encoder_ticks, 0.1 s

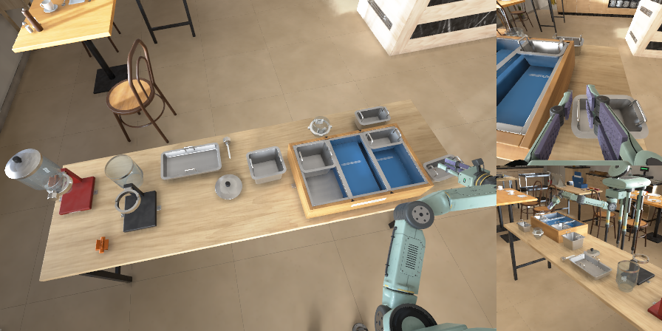R joints 23 104 96 72 130 99 -98, 744 -502 162, 81 12 -57, 14 -99 0, 24. Torso joints 561. Base. Camera 360 387 1194, 49 -3 -87, -19 -98 -7
2308,3226,3138,2868,3525,3178,932,24,561,0,0,2048

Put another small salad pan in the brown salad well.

2307,3222,3141,2867,3528,3173,930,24,561,0,0,2048
